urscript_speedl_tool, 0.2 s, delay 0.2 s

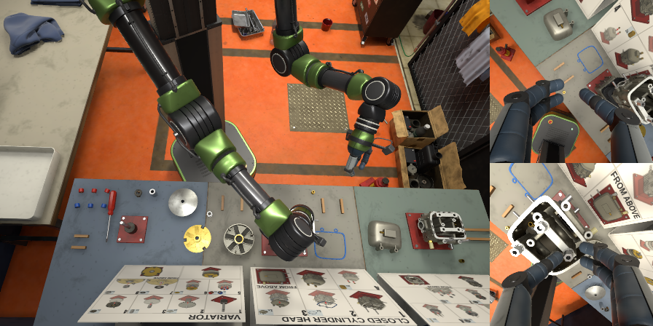R 166 827 154, 0 100 0, -59 0 -81, 22, tips 0 -20 145, 12 19 147, -12 19 147. L 369 768 331, 18 93 -32, -67 -12 -73, 21, tips 0 20 146, 12 -18 146, -12 -18 146. Base. Camera 1080, 4 91 41, 100 -4 0

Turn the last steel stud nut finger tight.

speedl(in_tool([0.010, 0.020, -0.001, 0.00, 0.00, 0.00]), a=5) # right
rq_move(230) # right
set_thumb([0.000, 0.000, 0.000]) # right
set_index([0.000, 0.000, 0.000]) # right
set_middle([0.000, 0.000, 0.000]) # right
speedl(in_tool([0.000, -0.002, 0.000, 0.00, 0.00, 0.00]), a=5) # left
rq_move(213) # left
set_thumb([0.000, 0.000, 0.000]) # left
set_index([0.000, 0.000, 0.000]) # left
set_middle([0.000, 0.000, 0.000]) # left
set_base([0.000, 0.000, 0.00])
